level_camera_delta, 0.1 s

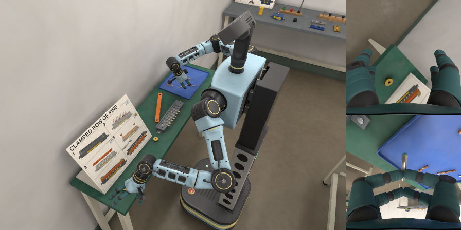R 97 1055 1302, 42 89 19, -40 -1 92, 0, tips 19 -7 109, 19 8 110, -19 6 108, -19 -5 108. L -199 1051 493, -46 84 -30, -78 -54 -31, 112, tips 19 66 131, 19 -66 131, -19 -66 131, -19 66 131. Base. Camera 1134, 0 72 70, 100 -1 0

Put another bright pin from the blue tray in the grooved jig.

R490497456499525500500t500507494i500488490m500491493r500509493 L500500500500500500500i500500500m500500500r500500500 B500500500
